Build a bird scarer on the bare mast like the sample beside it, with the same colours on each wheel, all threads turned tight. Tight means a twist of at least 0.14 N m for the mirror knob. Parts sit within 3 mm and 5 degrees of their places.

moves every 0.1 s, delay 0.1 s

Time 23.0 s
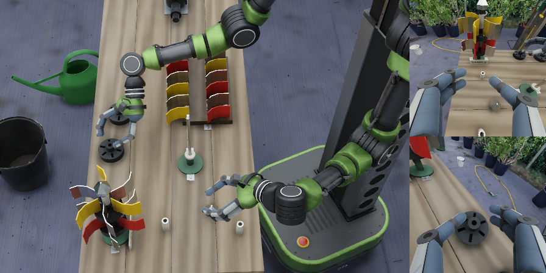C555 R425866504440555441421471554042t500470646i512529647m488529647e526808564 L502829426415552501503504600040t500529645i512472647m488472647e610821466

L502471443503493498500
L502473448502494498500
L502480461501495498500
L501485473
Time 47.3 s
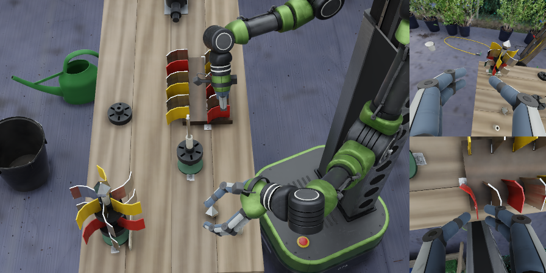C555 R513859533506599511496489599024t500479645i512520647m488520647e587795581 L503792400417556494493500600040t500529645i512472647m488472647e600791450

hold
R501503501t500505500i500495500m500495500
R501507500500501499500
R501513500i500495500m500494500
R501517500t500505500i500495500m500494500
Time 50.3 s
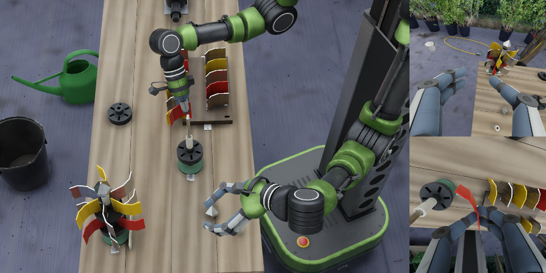C555 R481842515508599513467490594000t500493644i512506646m488506646e550793564 L503792400417556494493500600040t500529645i512472647m488472647e600791450

R477501456500483500500
R489505453500482501500
R499507453499482503500
R509507455499482504500
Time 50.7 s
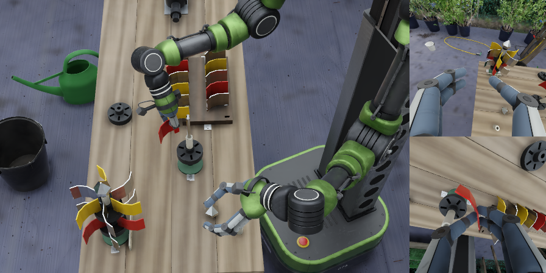C555 R473843501506599515449490586000t500493644i512506646m488506646e536786553 L503792400417556494493500600040t500529645i512472647m488472647e600791450

R515507459498484504500
R516505468498487503500
R513503479498491502500
R508501489
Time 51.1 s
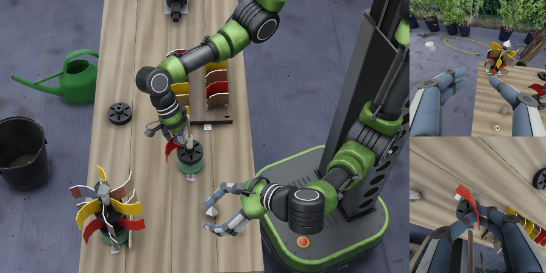C555 R477845488499599514436489576000t500493644i512506646m488506646e535783546 L503792400417556494493500600040t500529645i512472647m488472647e600791450

R504500496499498501500t500523487m500478488
hold
hold
hold
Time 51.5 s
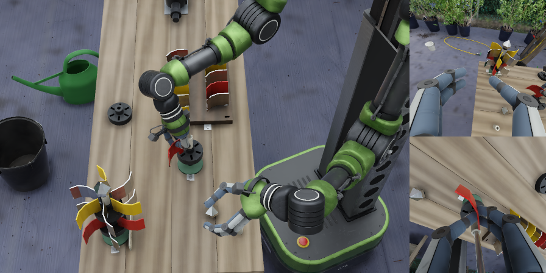C555 R478846485498599513433489574000t500493644i512506646m488506646e536783545 L503792400417556494493500600040t500529645i512472647m488472647e600791450

R501500501
R503500499501501500500
R505501498
R505501498
R503502499
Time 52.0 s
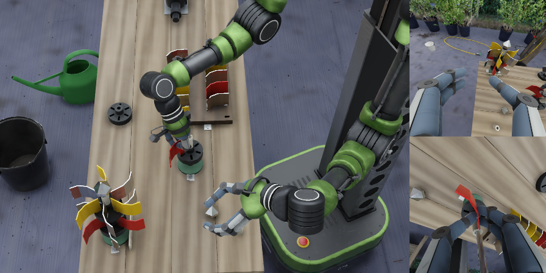C555 R479846485498599514434488574000t500493644i512506646m488506646e536783545 L503792400417556494493500600040t500529645i512472647m488472647e600791450

R502503501
R501504501
R501506501
R501506501
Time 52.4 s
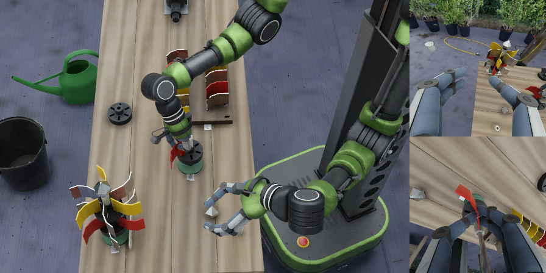C555 R480847484498599514434488574000t500493644i512506646m488506646e536783545 L503792400417556494493500600040t500529645i512472647m488472647e600791450

R500506501
R500506501
R500507502
R501507502
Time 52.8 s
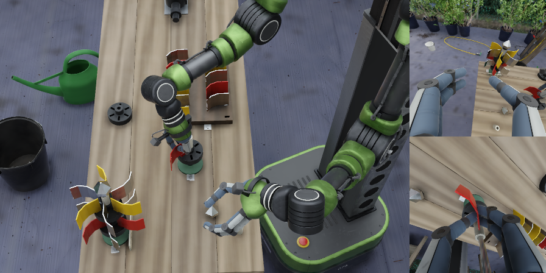C555 R479849484498599514434488574000t500493644i512506646m488506646e536783544 L503792400417556494493500600040t500529645i512472647m488472647e600791450

R501507502
R501506501
R501505501
hold
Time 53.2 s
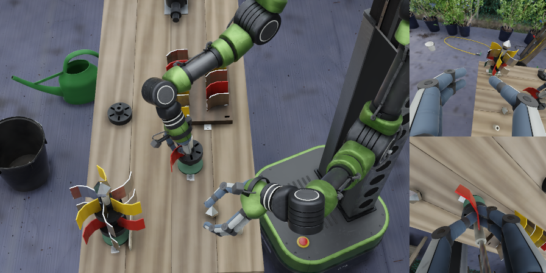C555 R480852485498599514434488574000t500493644i512506646m488506646e536783544 L503792400417556494493500600040t500529645i512472647m488472647e600791450

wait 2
Rt500515492i500486493m500485493
Rt500504499i500497499m500496499
R501497502t500499500i500501500m500501500
R501491502t500498500i500502500m500502500
R499482504500502500500t500497500i500503500m500503500
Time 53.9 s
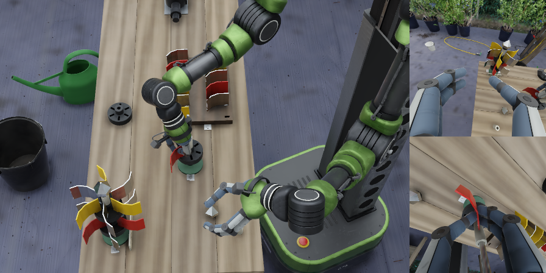C555 R479852484498599514434488574000t500491645i512507647m488507647e536783544 L503792400417556494493500600040t500529645i512472647m488472647e600791450

R496473507500504500500t500495500i500506500m500507500
R490469516500509500500t500488501i500511500m500512500
R485470526500513500500t500491501i500510500m500510500
R482478538500518499500
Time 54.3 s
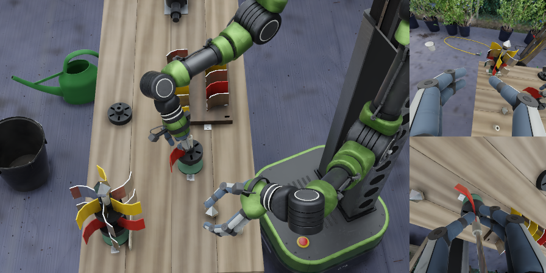C555 R478845486498599514437488577011t500485645i512513647m488513647e536784546 L503792400417556494493500600040t500529645i512472647m488472647e600791450

R482488547500520499500
R486500553500521499500
R490509556500520499500
R496516557500519500500
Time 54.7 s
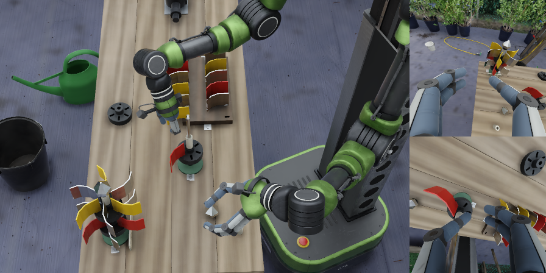C555 R472840500502599514454489588023t500480645i512519647m488520647e537786553 L503792400417556494493500600040t500529645i512472647m488472647e600791450

R501520558500517500500
R506523557500516501500
R510525557500515500500
R513525555500514501500
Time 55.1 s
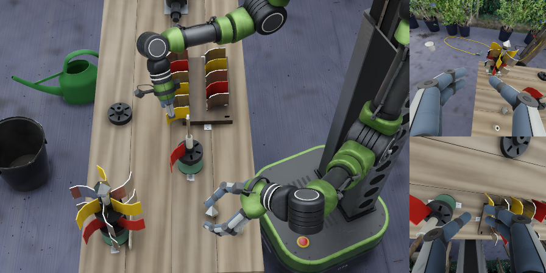C555 R472846518505599513473489596023t500480645i512520647m488520647e544791562 L503792400417556494493500600040t500529645i512472647m488472647e600791450

R516525553500512501500
R517523549501511501500
R517520543501509501500
R514515533501507501500
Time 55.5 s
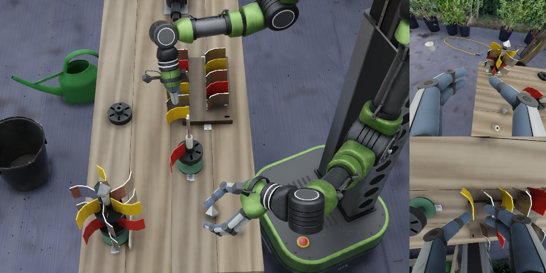C555 R476854535506599511488489599023t500480645i512520647m488520647e554794569 L503792400417556494493500600040t500529645i512472647m488472647e600791450

R510511522500505501500
R506506512
R503503506
hold
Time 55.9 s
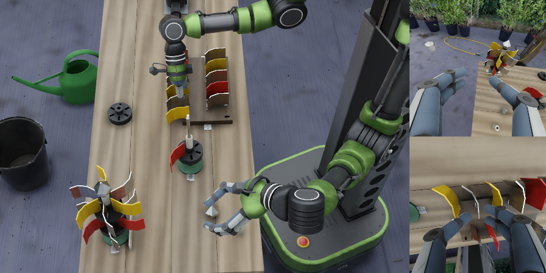C555 R480859544507599511495489599023t500480645i512520647m488520647e560795572 L503792400417556494493500600040t500529645i512472647m488472647e600791450

hold
hold
R500502501t500505500i500495500m500495500
R500506501501501500500
R500513500t500505500i500495500m500495500
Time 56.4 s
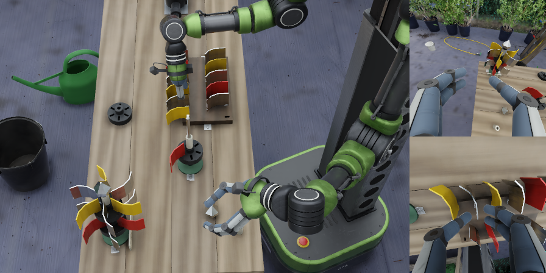C555 R480859544506599511495489599019t500482646i512518647m488518647e560795572 L503792400417556494493500600040t500529645i512472647m488472647e600791450

R500517500t500505500i500495500m500494500
R501517500500501500500t500505500i500495500m500495500
R501514501t500505500i500495500m500494500
R501509501t500505500i500495500m500494500
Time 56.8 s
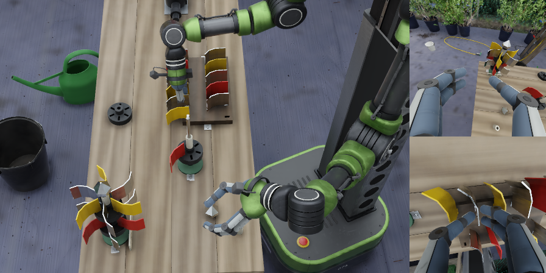C555 R480864544507599512496488599007t500488646i512512647m488512647e559795572 L503792400417556494493500600040t500529645i512472647m488472647e600791450

Rt500505500i500495500m500494500
Rt500505500i500495500m500495500
Rt500505498i500496499m500495498
Rt500514492i500489494m500487493
Rt500523485i500482490m500480489
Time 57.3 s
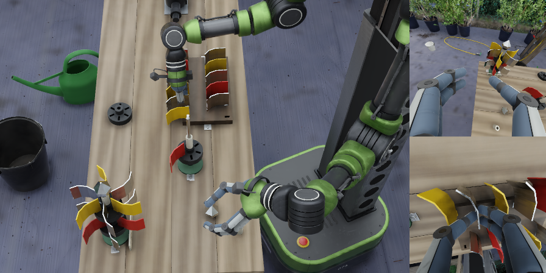C555 R480866544507599512496488599000t500492646i512508647m488508648e559795572 L503792400417556494493500600040t500529645i512472647m488472647e600791450

Rt500526483i500480488m500478487
R500498500i500480489m500478488
R501495500t500524485
R501490500
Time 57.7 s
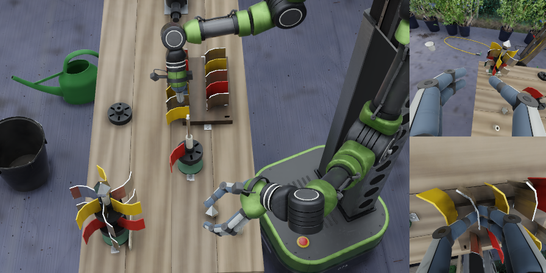C555 R480866544507599512496488599000t500493644i512507646m488506646e559795572 L503792400417556494493500600040t500529645i512472647m488472647e600791450

R501482500
R500474500
R500465497500502500500
R500458494501504500500
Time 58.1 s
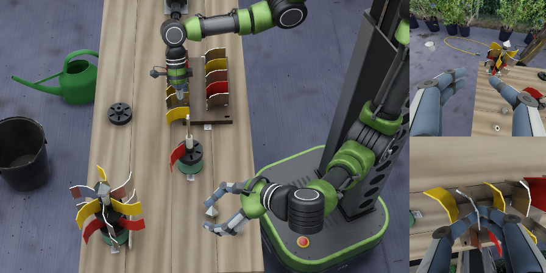C555 R480862544507599512496488599000t500493644i512507646m488506646e560795572 L503792400417556494493500600040t500529645i512472647m488472647e600791450

R499455487501506500500
R499456480502508500500
R498462470501510499500
R499471462501511499500
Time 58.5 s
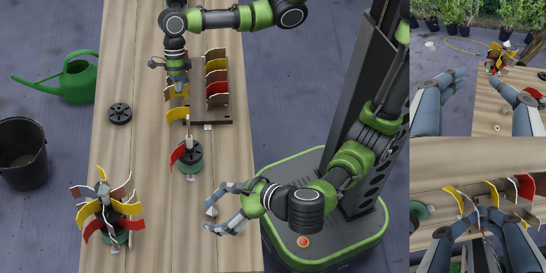C555 R479850542507599513501487599000t500493644i512507646m488506646e560795572 L503792400417556494493500600040t500529645i512472647m488472647e600791450

R499482455500511499500
R499491451500511500500
R499498449499510500500
R500504448499510500500
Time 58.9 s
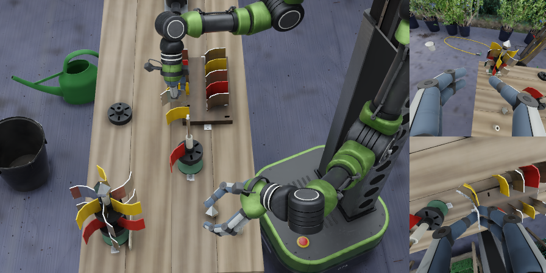C555 R479841527510599513514486598000t500493644i512507646m488506646e556794568 L503792400417556494493500600040t500529645i512472647m488472647e600791450

R500508448498509501500
R500510448499509501500
R500510451499508501500
R500509457499507500500
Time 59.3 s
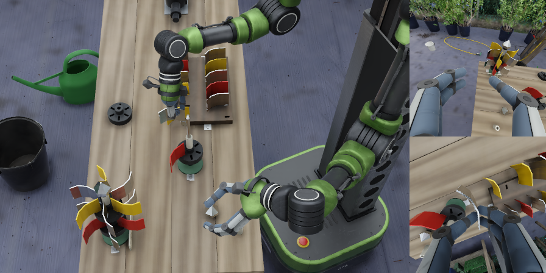C555 R478843510511599511524487596000t500493644i512507646m488506646e552793563 L503792400417556494493500600040t500529645i512472647m488472647e600791450

R500507468
R500504479499503500500
R501502489
hold
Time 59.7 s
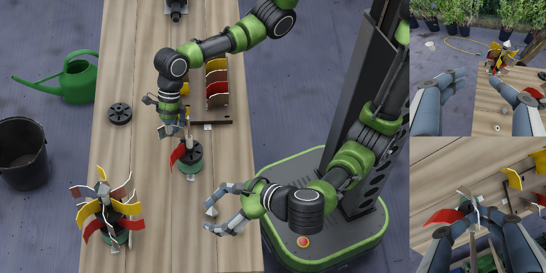C555 R478845498512599510530487594000t500493644i512507646m488506646e548791558 L503792400417556494493500600040t500529645i512472647m488472647e600791450

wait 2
R500499501
hold
R500499500500500501500
R500499498501500502500
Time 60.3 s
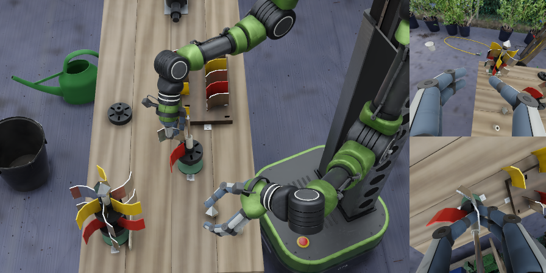C555 R478846496511599510531487594000t500493644i512507646m488506646e548791557 L503792400417556494493500600040t500529645i512472647m488472647e600791450

R499499495501499503500
R499500495501499503500
R499501496
R500502499
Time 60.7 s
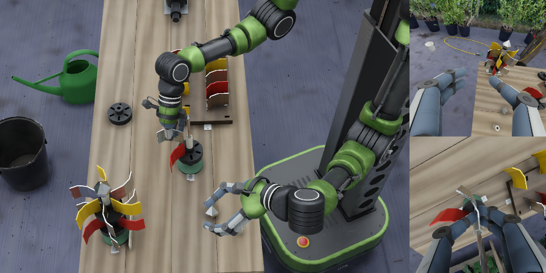C555 R477846495509599511531487594000t500493644i512507646m488506646e548791557 L503792400417556494493500600040t500529645i512472647m488472647e600791450

R500503500
R501505501
R501506501
R501506501
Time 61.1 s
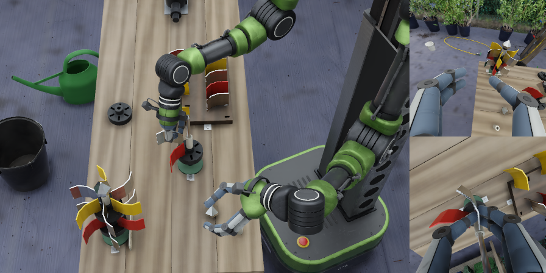C555 R477847494508599511531487594000t500493644i512507646m488506646e548791556 L503792400417556494493500600040t500529645i512472647m488472647e600791450

hold
hold
Rt500523486m500477487
hold
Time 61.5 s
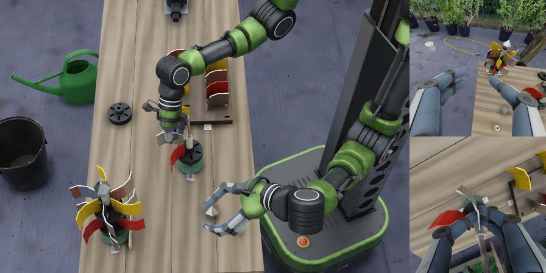C555 R477849494508599511531487594000t500493644i512507646m488506646e548791556 L503792400417556494493500600040t500529645i512472647m488472647e600791450

hold
R501504501
R501508501500499500500
R500510499500493500500
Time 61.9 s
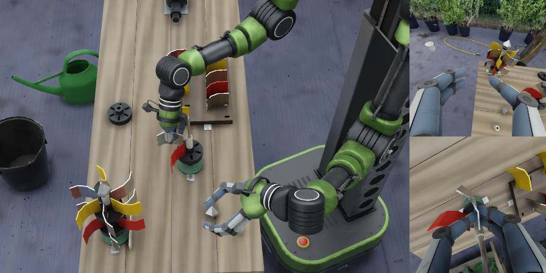C555 R477849494508599511531487594000t500493644i512507646m488506646e548791556 L503792400417556494493500600040t500529645i512472647m488472647e600791450

R499507496500485500500
R499503492500476500500
R500501490500469500500
R501500488499463500500
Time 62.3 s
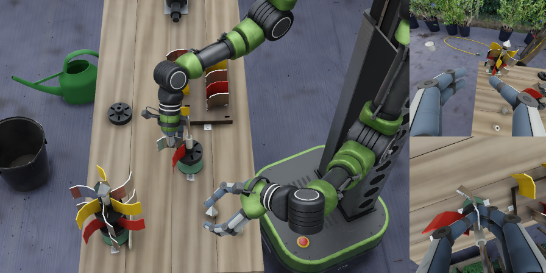C555 R477852493506599513514487598000t500493644i512507646m488506646e546790555 L503792400417556494493500600040t500529645i512472647m488472647e600791450

R502499487499460500500
R504499487499460500500
R505499488500462500500
R505499490500467500500
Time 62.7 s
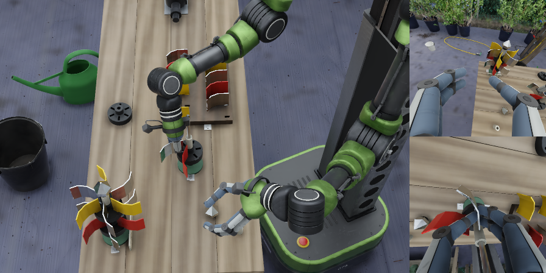C555 R477852488500599514471487595000t500493644i512507646m488506646e541787551 L503792400417556494493500600040t500529645i512472647m488472647e600791450

R505499492500473500500
R504499495499482499500
hold
hold
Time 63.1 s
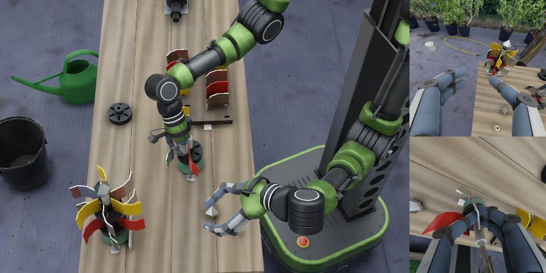C555 R478852485496599513445487582000t500493644i512507646m488506646e538785547 L503792400417556494493500600040t500529645i512472647m488472647e600791450

hold
hold
R500500501t500518491i500484493m500482491
R500500501500500501500t500506497i500494497m500494497
R501496501t500499500i500501500m500501500
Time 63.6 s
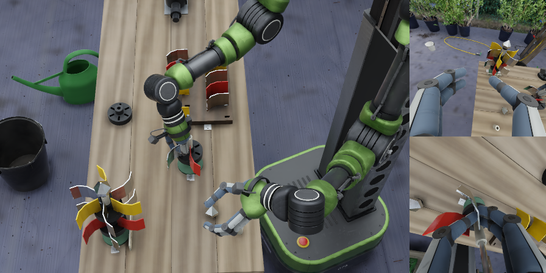C555 R479852485497599513443488582000t500493644i512507646m488506646e538785547 L503792400417556494493500600040t500529645i512472647m488472647e600791450

R501490502t500498500i500502500m500502500
R498480504500502500500t500497500i500503500m500503500
R494471508501503499500t500497500i500504500m500504500
R488467517501507499500t500489500i500510500m500511500
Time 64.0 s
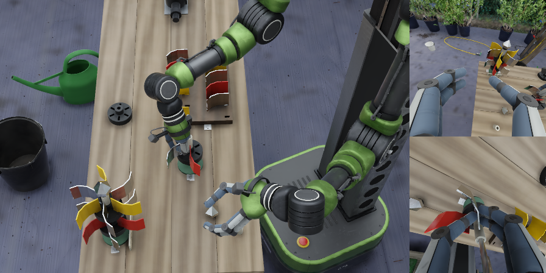C555 R478849485496599513444487582002t500490645i512509646m488509647e538785547 L503792400417556494493500600040t500529645i512472647m488472647e600791450

R484467527501510498500
R484473537501514498500i500507500
R488480545501515498500t500497501
R496489552501516498500
